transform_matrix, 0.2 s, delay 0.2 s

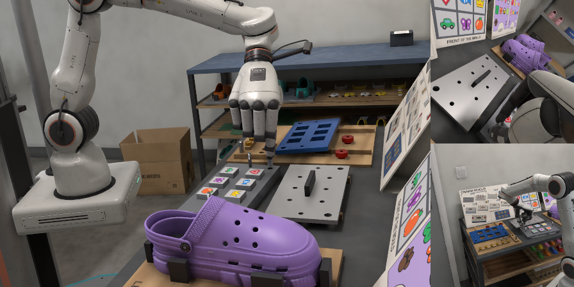R 565 -214 872, -3 -2 -100, -17 -98 2, 0, tips 22 51 177, 23 80 178, 10 62 95, -14 59 85, -30 57 77. Base. Camera 481 -1199 1224, -3 95 -31, 99 0 -11
matrix: 0.984 -0.174 -0.027 0.565 -0.175 -0.984 -0.020 -0.214 -0.023 0.024 -0.999 0.872; gripper: 0.000; thumb: 0.022 0.051 0.177; index: 0.023 0.080 0.178; middle: 0.010 0.062 0.095; ring: -0.014 0.059 0.085; little: -0.030 0.057 0.077
base: 0.000 0.000 0.000

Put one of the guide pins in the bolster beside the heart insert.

matrix: 0.984 -0.173 -0.044 0.565 -0.176 -0.983 -0.055 -0.213 -0.034 0.062 -0.997 0.866; thumb: 0.023 0.055 0.176; index: 0.023 0.076 0.177; middle: 0.009 0.062 0.096; ring: -0.014 0.059 0.086; little: -0.030 0.058 0.077
